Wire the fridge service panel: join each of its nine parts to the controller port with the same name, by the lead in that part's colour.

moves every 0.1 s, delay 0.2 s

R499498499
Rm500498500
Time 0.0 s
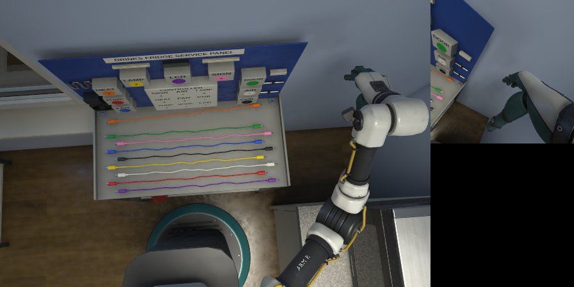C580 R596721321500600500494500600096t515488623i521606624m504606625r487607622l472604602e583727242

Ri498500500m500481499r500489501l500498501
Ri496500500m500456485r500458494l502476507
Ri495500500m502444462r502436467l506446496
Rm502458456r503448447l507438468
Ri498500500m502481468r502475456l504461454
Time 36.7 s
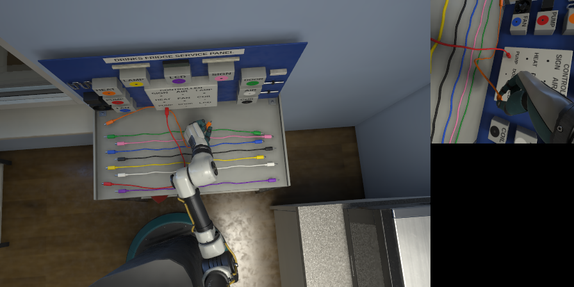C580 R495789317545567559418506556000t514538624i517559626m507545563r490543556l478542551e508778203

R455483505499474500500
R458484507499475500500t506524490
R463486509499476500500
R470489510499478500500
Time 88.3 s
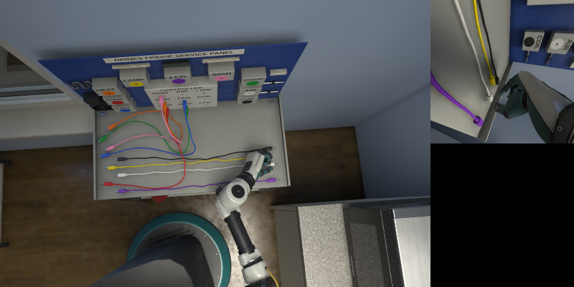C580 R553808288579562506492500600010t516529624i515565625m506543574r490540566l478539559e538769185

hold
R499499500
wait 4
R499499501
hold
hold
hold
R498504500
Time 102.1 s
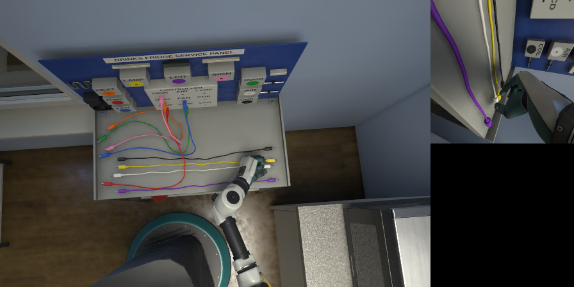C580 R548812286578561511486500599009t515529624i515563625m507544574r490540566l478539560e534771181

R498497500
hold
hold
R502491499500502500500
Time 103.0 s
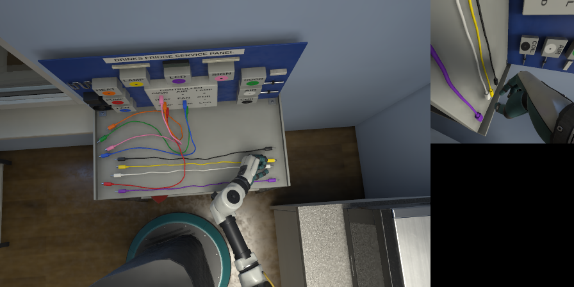C580 R548805285578561508490500599010t515529624i515565626m507544574r490540566l478539560e537769182

hold
hold
hold
R500505500500502500500
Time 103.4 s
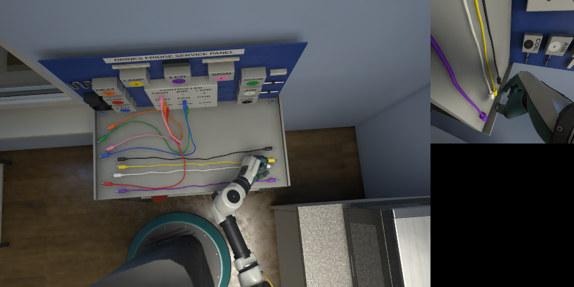C580 R549808285578562506492500600010t515529624i515565626m507544574r490540566l478539560e536770182

R499511500500503501500
R499515500
R498514500
R499511501
R499506503
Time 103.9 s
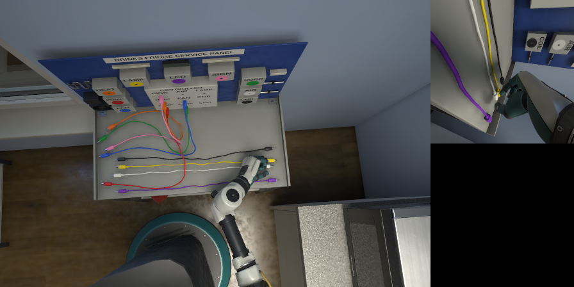C580 R549812285578562504495500600010t515529624i515565626m507544574r490540566l478539560e533771182

R499502503
R499502501i500501500
R499502500499500500500t501500500i500502500
hold
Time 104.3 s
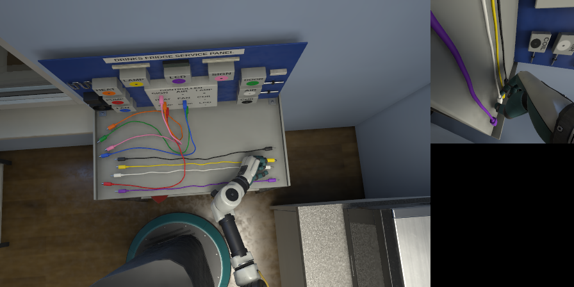C580 R549815285578562505495499600009t514529624i515563625m507544574r490540566l478539560e532772183

Ri500502500
Rt502500500
R499502500t501506500i500497500
hold
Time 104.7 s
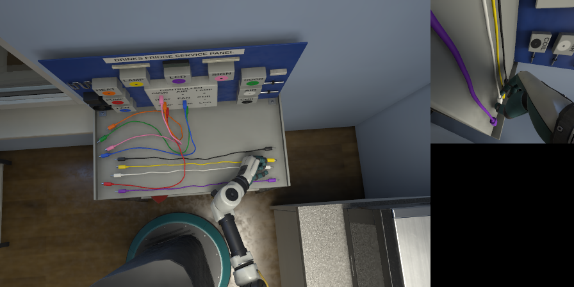C580 R549815285579562504495500600009t514529624i515563625m507544574r490540566l478539560e532772183

R499503500
Rt501505500i501495500
R499500499t501505500
R499495499499499501500t501505500i501495500
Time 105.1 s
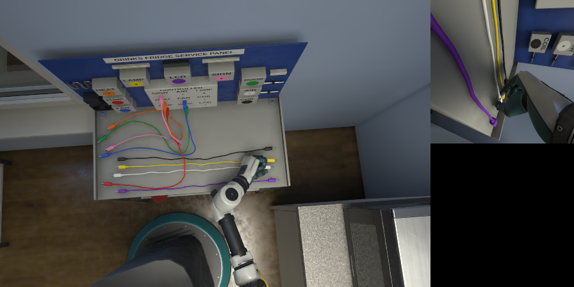C580 R549815286579562505495499600004t514534625i515562625m507544574r490540566l478539560e531772183

R496489501498495500500t501505498i501494498
R491481504498490500500t502514495i502486495m500500497r500500497l501500498
R484474507498485500500t502515494i502485494
R477469510497480500500t501512496i502489496m500500497l501500497
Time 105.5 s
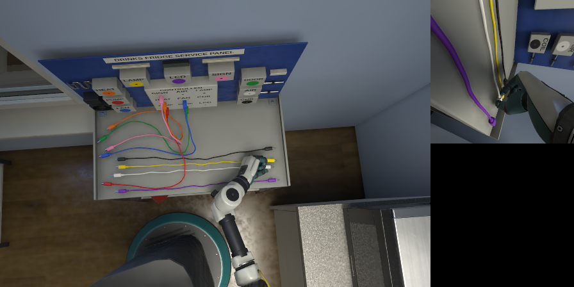C580 R549814285578562505494500600001t515536625i516560626m507544574r490540566l478539560e533772183

R470466514497477499500t501511496m500500497r500500497l501500497
R462463518497475500500m500500497
R458462520497474500500t502514495i502486495m500500497r500500497l500500498
R456463521498473500500t502516494i502484494m500500497r500500497l500500498
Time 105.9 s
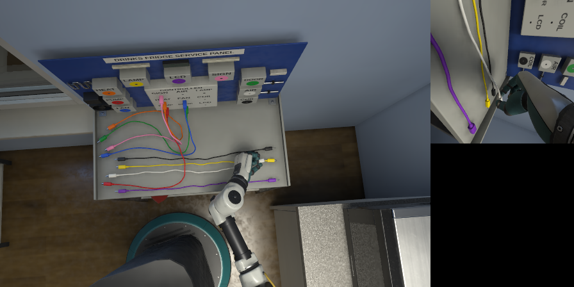C580 R541802290575562523468504595000t515536624i516559625m507544571r491540563l479539557e538769182

R454464522498473500500t502519493i503482493m500500497l500500498
R454465522499473500500t503521492i504479492m500500497r499500497l500501498
R453465523499473500500t503523490i504477490m500500497l500501498
R453467523499473500500t503524490i503476489m500500497r500501498l500501498
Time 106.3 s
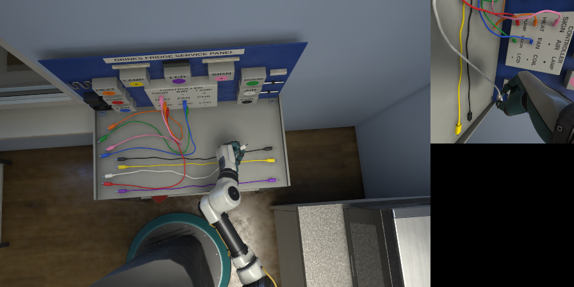C580 R524788299562563546436507577000t515537624i516559625m507544567r491540559l479539554e537770187

R454469523499473500500t504524490m500501498
R455471523499473500500t506523490l500501499
R458473523500473500500t508523490m500501499r499501499
R460474523500473500500
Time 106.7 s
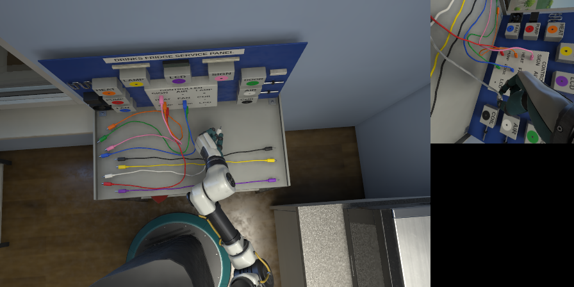C580 R504775309542564565413508548000t512538623i519558625m507544563r490541557l479541552e532772200

R465477522499475500500
R472482521499477499500t509523490r500502499
R479487518499480499500
R486491514499484500500
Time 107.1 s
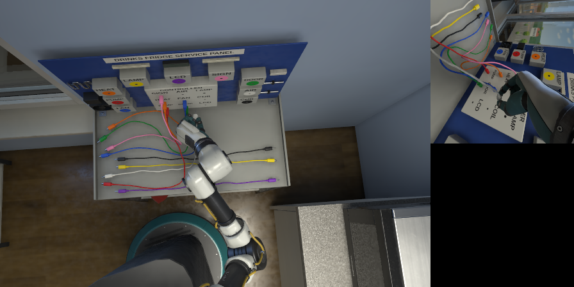C580 R488765318516564575401508514000t512538623i519559625m507545563r490542556l478541551e527769217

R492494510499490500500
R496496509500495500500t507521492i501479491
R497498507t506513496i499486495l500501499
R498499504t505510497i497489496
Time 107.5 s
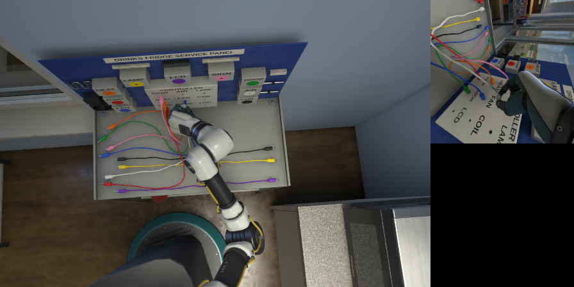C580 R481762324501565576401509493000t515537624i519559625m507545563r490543556l478541551e526765227

R499498501
R500498500t503512496i500490496
Rt501512496
hold
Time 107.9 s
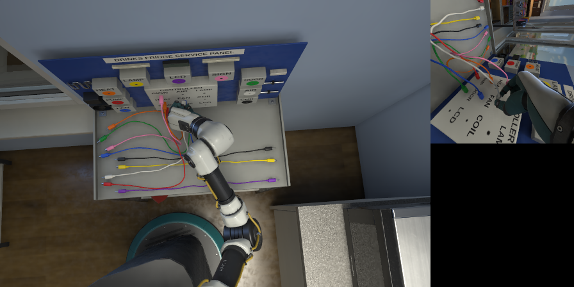C580 R480762327499565576401509490001t519536625i516559625m507545562r490543555l478542550e524764229

hold
Rt499511497
hold
hold
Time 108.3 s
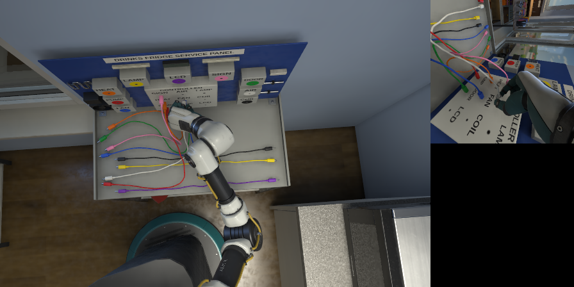C580 R481762327499565576401509491001t519536624i516559625m507545562r490543555l478542550e525764229

R499498498
hold
hold
Rt499511496
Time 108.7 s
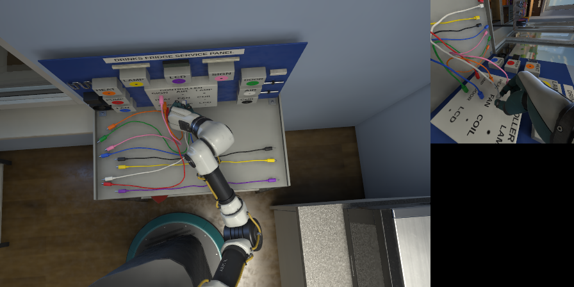C580 R481762327499565576401509491001t518536625i516559625m507545562r490543555l478542550e525764229

hold
hold
R499499501501498500500
R499500502503497500500
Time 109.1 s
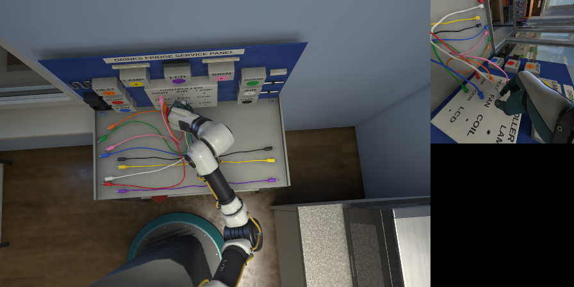C580 R481762327499565576401509491001t518536625i516559625m507545562r490543555l478542550e525764229

R499500504
R499499504501499500500
R498498506t499511496
R498498506
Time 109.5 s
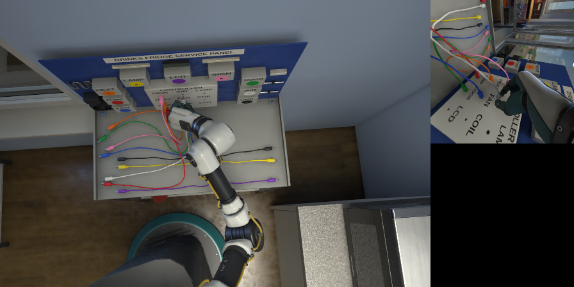C580 R481762328497563578401510488001t517536624i516559625m507545562r490543555l478542550e526764229

hold
Rt499512496i502488496
R500498501t500515495i503485495
Rt500517494i503483494
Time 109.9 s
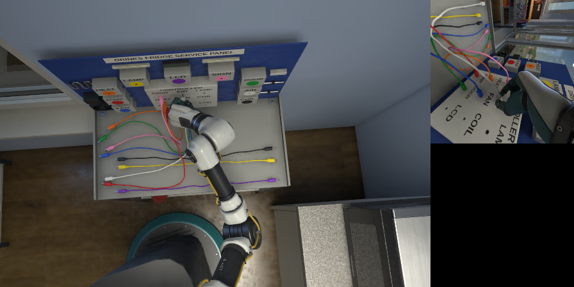C580 R480762330496563578401510488001t516536624i516559625m507545562r490543555l478542550e524764231

Rt500520492i503480492
Rt500522491i503478490
Rt503532484i507468483l501499501
R499499503t503534482i505466481
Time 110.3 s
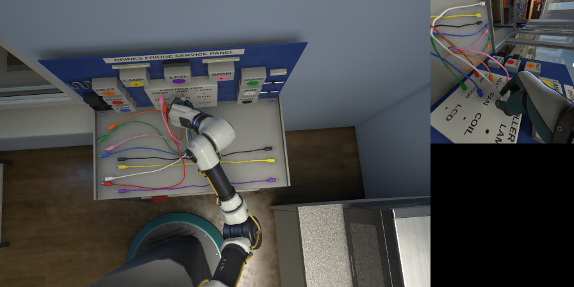C580 R481762330496563578401510488000t516537624i516559625m507545562r490543555l478542550e524764231

R498499503t505534483
R498498505i505466480
R498498505
R498499505t509534482i506466481
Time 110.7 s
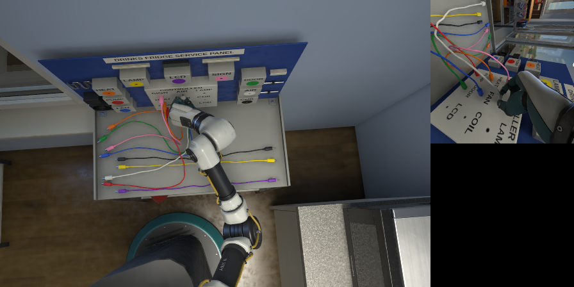C580 R481762331497563578401510488000t512538623i518559625m507545562r490543556l478542551e524763231

R499499505
R499499505
hold
hold
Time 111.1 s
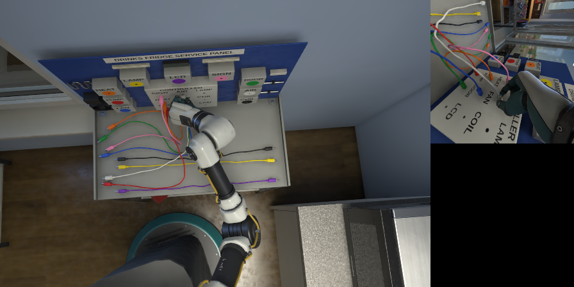C580 R481762331497563578401510488000t514537624i516558625m507545562r490543556l478541551e523763232

R498499506
R497499507
R497499508
R498499509
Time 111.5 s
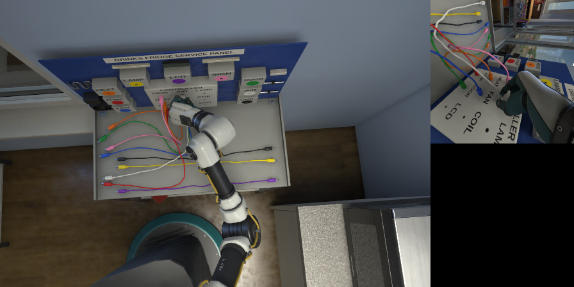C580 R481762332496563578401509488000t515537624i516558625m507545562r490543556l478541551e523763232

R499500511
R500500511
R500501510t500533482i507466481
R501502509
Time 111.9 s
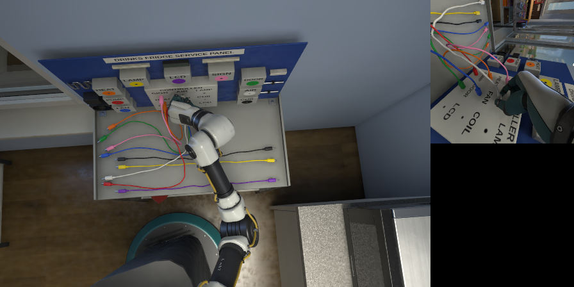C580 R480762332496563578401509487000t520538624i516559625m507545562r490543556l478541551e522763233

R500503509
R500503508
R500502507
hold
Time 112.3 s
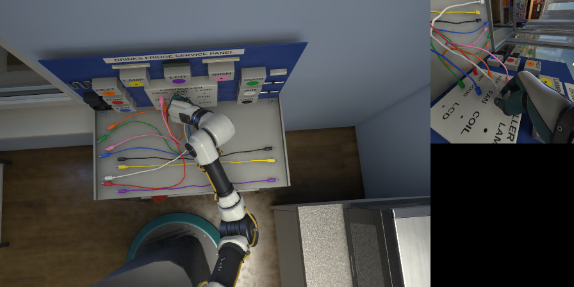C580 R480762333496563578401509487000t522539623i516559625m507545562r490543556l478541551e522762234

R500501506
hold
hold
R499501503
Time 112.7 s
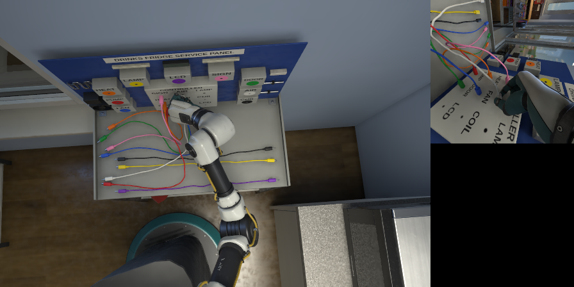C580 R480762333496563578401509487000t521539623i516559625m507545562r490543556l478541551e522763234

R499501500
R499501497
R500501495t500533482
R499500495
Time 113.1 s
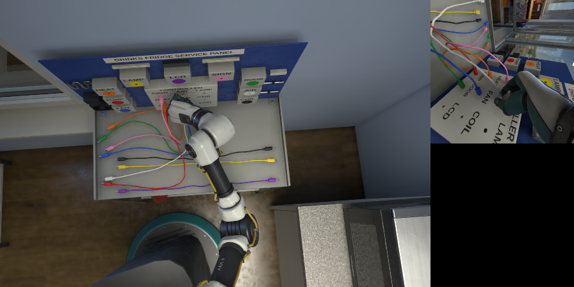C580 R480762333496563578401509487000t521538623i516559625m507545562r490543556l478541551e522763233

hold
hold
Rt500526488i505473487
Rt500509497i502490497
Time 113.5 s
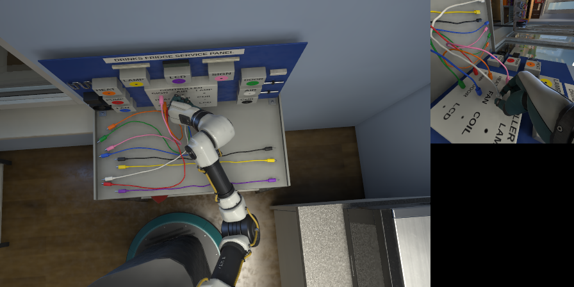C580 R480762332497562578401510488000t520538623i516559625m507545562r490543556l478541551e523763232

Rt500499500i500501500
Rt500497500i499503500
Rt500496500i499505500
Rt498493500i499505500m500499505r500498504l500500503
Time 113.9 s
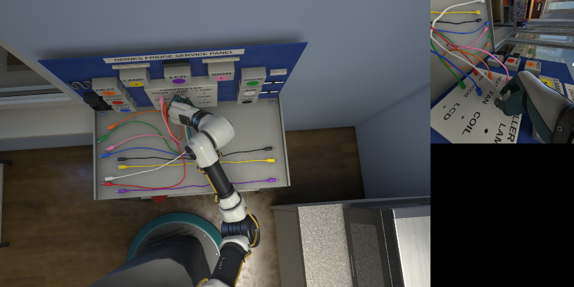C580 R480762332497562578401510488002t519536624i516561626m507545562r490543556l478541551e523763232

Rt497494500i500503500m500499504l500499503
Ri500500499m499499508r500498507l501498506
Rt497499501i500499500m499500505r500499504
Ri500499500r500500504l500500503
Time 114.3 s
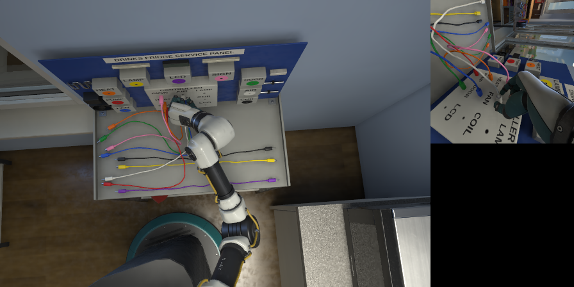C580 R480762331497563578401510488010t517530624i515566625m507544566r490541559l478541554e523763232

R499497498m500500502r500500502l500500502
R500491493m500500502r500500502l500500502
R500483488500501500500m500500502r500500502
R503479482500506501500m500500502
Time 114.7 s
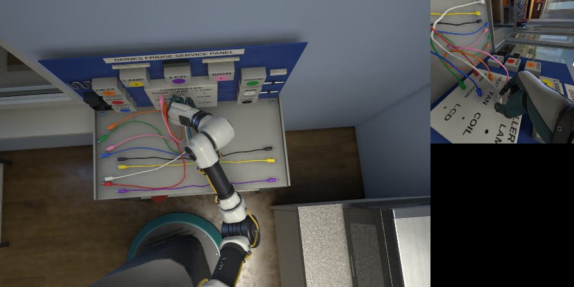C580 R480762331497563578401510488010t515529625i515565625m506544571r490541564l478540558e523763232

R507480477501513501500m500500502r500499501
R517489471501521502500
R527500467501527502500
R537512466500530501500
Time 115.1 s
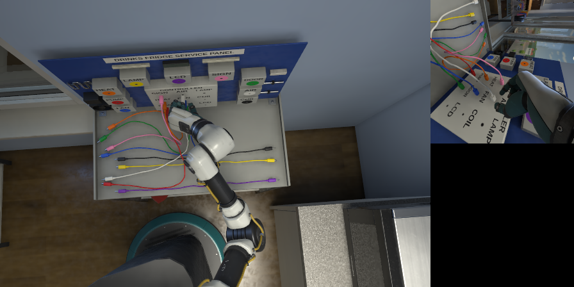C580 R482756326502563578400509496010t515529625i515565625m506544573r490541566l478539559e527764229

R542520467500531500500
R545526468500530500500
R547531468500529500500
R547533469500528499500
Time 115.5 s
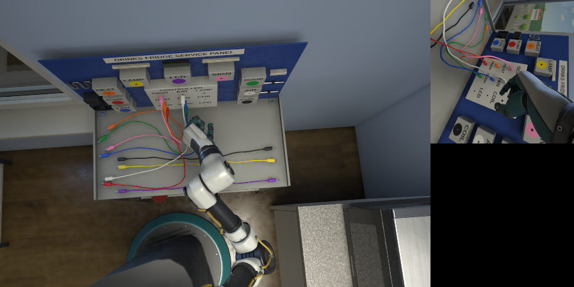C580 R497759312530563572406507534010t515529625i515565625m506544574r490540566l478539559e534768212

R547536469500527499500
R546537469500527499500
R545538470500526498500
R545539470501526499500
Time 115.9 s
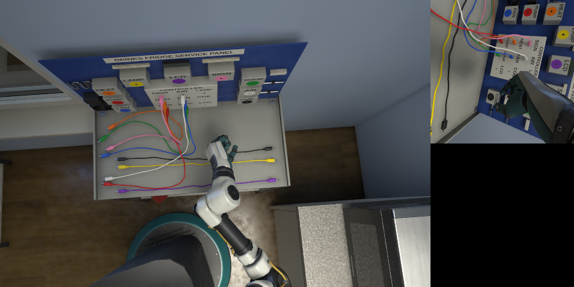C580 R519774297557563553429506570010t515529625i515565625m506544574r490540566l478539559e544765193

R544540470502526499500
R542541471502526499500
R539541473502525500500
R533537477503522500500
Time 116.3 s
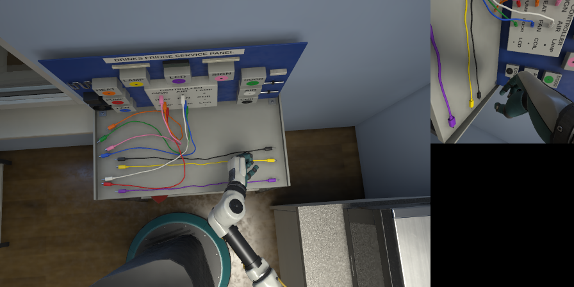C580 R538790285573562530458505590010t515529625i515565625m506544574r490540566l478539559e549761180

R527532482503519500500
R518524489503515500500
R510516494502511500500
R504509497501506500500
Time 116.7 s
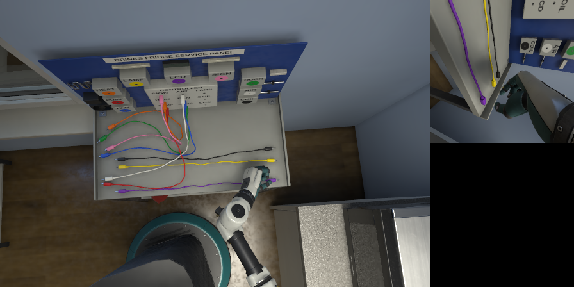C580 R551805275578561511485502599010t515529625i515565625m506544574r490540566l478539559e547762173

R501503499
R500500500500501500500
hold
hold
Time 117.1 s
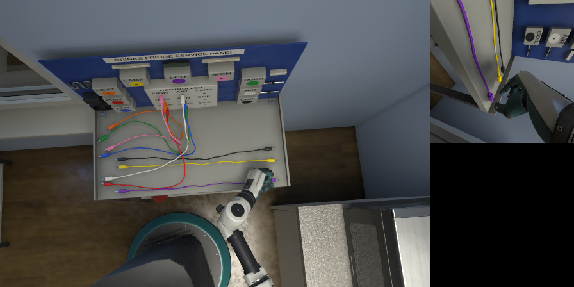C580 R553808273579561506493500600010t515529625i515565625m506544574r490540566l478539559e544764173

hold
hold
hold
R498499502
R498499503
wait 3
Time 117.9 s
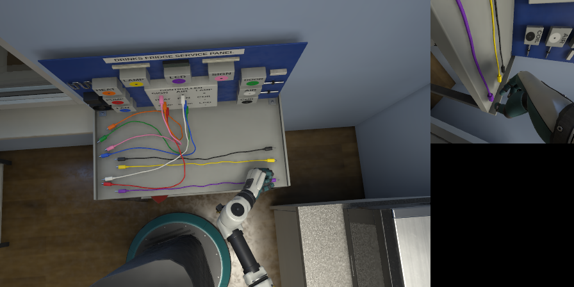C580 R553808274579562505493500600010t515529625i515565625m506544574r490540566l478539559e543764174

R499504500
R499510499501499501500
R498514499
R498514500500500500500
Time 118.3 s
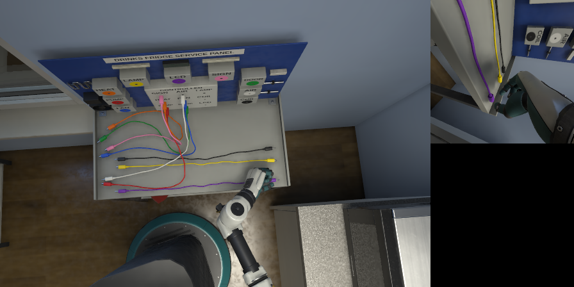C580 R553810274579562505493500600010t515529625i515565625m506544574r490540566l478539559e543764174

R499511501
R499507501
hold
hold
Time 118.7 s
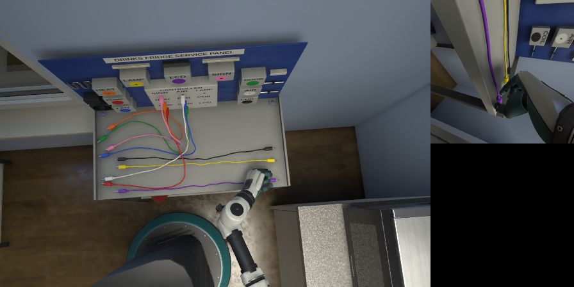C580 R553815274578562506493500600010t515529625i515565625m506544574r490540566l478539559e540766173

Rt502500499
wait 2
R499502500t501504500i500495500
hold
Ri501495500
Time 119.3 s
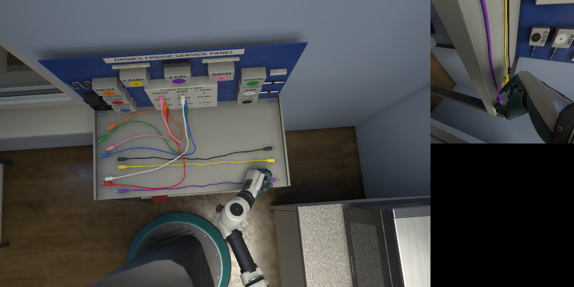C580 R553815274579561506493499600010t514529624i515565625m506544574r490540566l478539559e540766173

Rt501504500i501493499
R499498499499499501500t501504500
R499492500499497501500t501504500i501492499
R498484505498493500500t500502500i500495500
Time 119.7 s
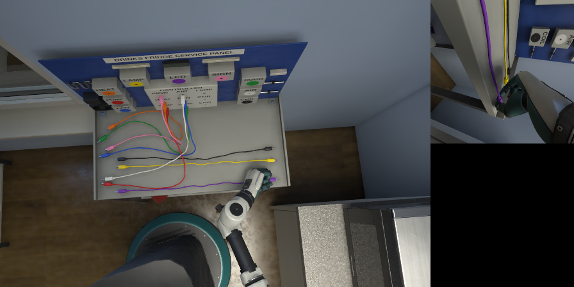C580 R553815274579561507493499600005t514533624i515562626m506544574r490540566l478539559e539766173

R495477512498488499500t501508497i501492497m500500499r500500499
R489471520497483499500t501515494i502486494m500500497r500500497l501500497
R485467527497479499500t501512496i502490496
R480464535497476499500t501513496i502489496m500500497r500500497
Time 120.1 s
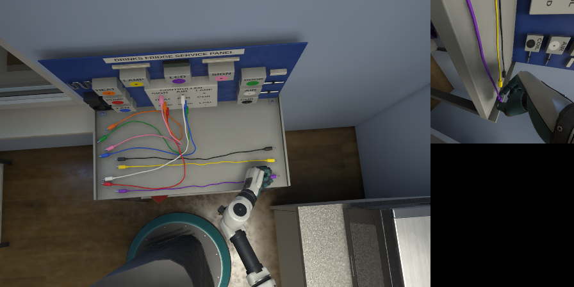C580 R553810276578562512484501599002t515534625i516558626m506544574r490540566l478539559e545763173

R476464540497474499500t501512497m500500497r500500497l501500498
R472465543497473500500t501513496i502487496m500500497l500500498
R470470542497474500500t502516495i503485495m500500497r500500497l500500498
R467475538497474501500t502518493i503482493m500500497r500500497l500500498
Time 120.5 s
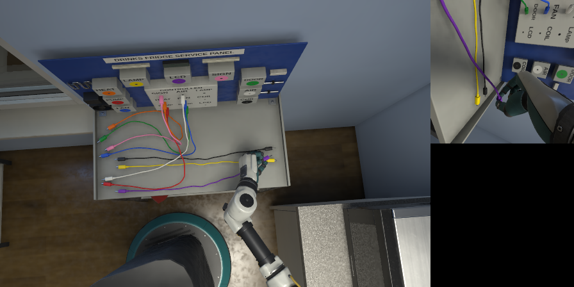C580 R544795292570562537450506586001t515535624i516558625m506544570r490540562l479540556e557754182

R465481534498473501500t502520492i503480491m500500497l500501498
R463488528498473502500t503522491i503477490m500500497r500501498l500501498
R461495524499473503500t504525490i505475489m500500497l500501498
R460502521500474504500i505476489r500501499
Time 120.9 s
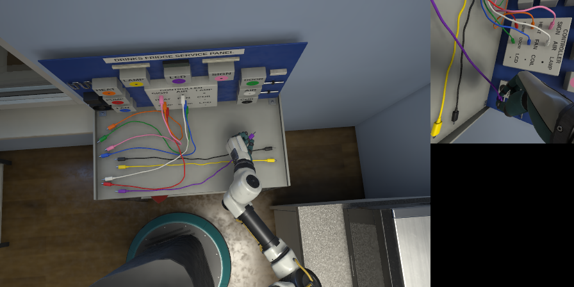C580 R531787307552564557422508562000t514536624i516558625m506544566r490540559l479540553e560750194

R459507519500473504500m500501498r499501499l500501499
R459511518501473504500l500501499
R460513517501474505500
R465514516502476504500r500501499
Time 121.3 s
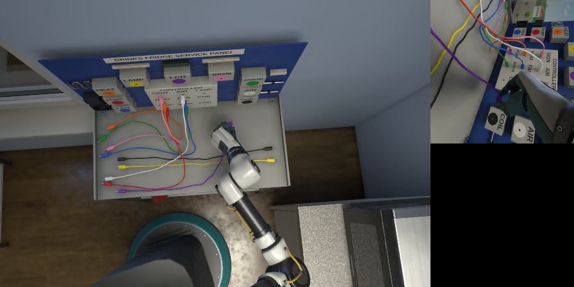C580 R516787315529566569406505535000t515536624i516558626m506544563r490541557l478541552e554756201

R471512515502478504500
R479509512501482503500
R485506510501486502500
R492503508501492501500
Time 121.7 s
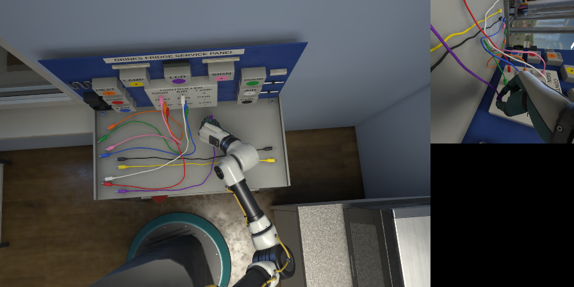C580 R500793323499564577400498500000t515536624i516558626m506545563r490542556l478542551e546761210

R496500508t504521492i504479491r500501499
R498498506t503514495i503486495
R499498503t502511496i502489496
hold
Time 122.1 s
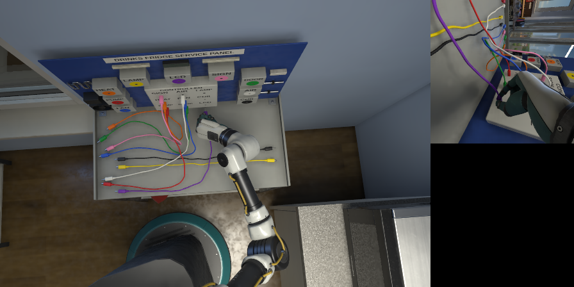C580 R497795327490563577401497490001t515536624i516558626m506545563r490542556l478542551e542761216

R500499500
hold
hold
hold
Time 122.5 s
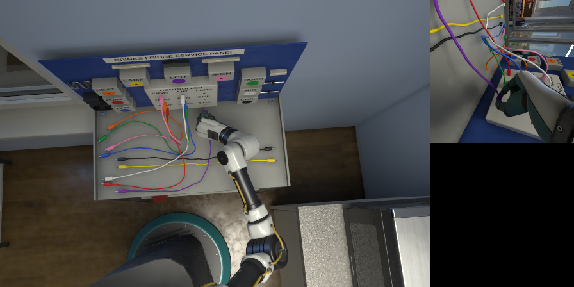C580 R497795328491564577401497490001t515535624i516558626m506545563r490543556l478542551e541761217

hold
hold
R499498498
hold
R499498498
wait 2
